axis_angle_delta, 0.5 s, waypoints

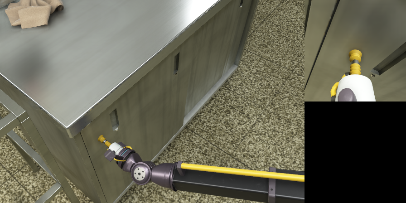R 1024 -464 689, 71 -71 0, -49 -49 72, 0. Camera 888 56 1511, -5 -62 -78, -100 9 -1

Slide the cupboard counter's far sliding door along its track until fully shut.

position: -4.2 5.2 0.0; rotation: 0.04 -0.01 1.00 0.5; gripper: 4.0
